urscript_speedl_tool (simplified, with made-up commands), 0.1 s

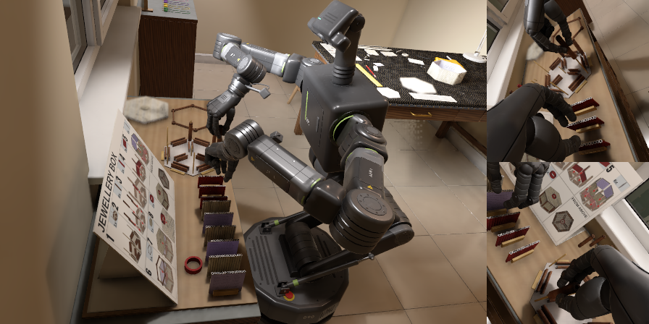R 14 629 961, 2 100 2, -82 3 -57, 6, tips 16 35 125, 24 56 125, 6 56 125, -10 41 60, -21 40 55. L 36 638 766, 0 100 0, 42 0 -91, 20, tips 15 -29 124, 23 -64 125, 6 -64 125, -10 -40 66, -22 -40 60. Base. Camera 775, 9 61 79, 99 -14 0

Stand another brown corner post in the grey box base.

right: speedl(in_tool([0.000, 0.000, 0.000, 0.00, 0.00, 0.00]), a=5)
right: rq_move(255)
right: set_thumb([0.000, 0.000, 0.000])
right: set_index([0.000, 0.000, 0.000])
right: set_middle([0.000, 0.000, 0.000])
right: set_ring([0.000, 0.000, 0.000])
right: set_little([0.000, 0.000, 0.000])
left: speedl(in_tool([0.000, 0.000, 0.000, 0.00, 0.00, 0.00]), a=5)
left: rq_move(203)
left: set_thumb([0.000, 0.000, 0.000])
left: set_index([0.000, 0.000, 0.000])
left: set_middle([0.000, 0.000, 0.000])
left: set_ring([0.000, 0.000, 0.000])
left: set_little([0.000, 0.000, 0.000])
set_base([0.000, 0.000, 0.00])
